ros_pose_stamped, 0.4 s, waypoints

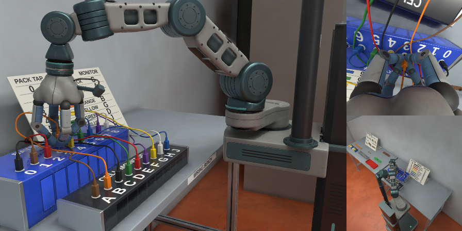R 454 535 136, 12 2 -99, 46 88 8, 6, tips 0 -12 155, 13 0 155, 0 12 156, -11 0 155. Base. Camera -119 1043 360, 45 -87 -23, -89 -46 -1
pose: {position: {x: 0.4539, y: 0.5354, z: 0.1362}, orientation: {x: 0.240, y: 0.969, z: 0.025, w: 0.057}}
gripper: {position: 0.0056}
thumb: {thumb_x: 0.0000, thumb_y: -0.0124, thumb_z: 0.1551}
index: {index_x: 0.0132, index_y: 0.0000, index_z: 0.1549}
middle: {middle_x: 0.0000, middle_y: 0.0123, middle_z: 0.1555}
ring: {ring_x: -0.0114, ring_y: 0.0000, ring_z: 0.1555}
base: {forward: 0.0000, left: 0.0000, turn_left: 0.000}

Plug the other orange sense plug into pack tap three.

pose: {position: {x: 0.4537, y: 0.5351, z: 0.1266}, orientation: {x: 0.239, y: 0.970, z: 0.019, w: 0.050}}
gripper: {position: 0.0000}
thumb: {thumb_x: 0.0005, thumb_y: 0.0049, thumb_z: 0.1449}
index: {index_x: -0.0138, index_y: 0.0000, index_z: 0.1359}
middle: {middle_x: 0.0030, middle_y: -0.0157, middle_z: 0.1356}
ring: {ring_x: 0.0166, ring_y: 0.0000, ring_z: 0.1355}
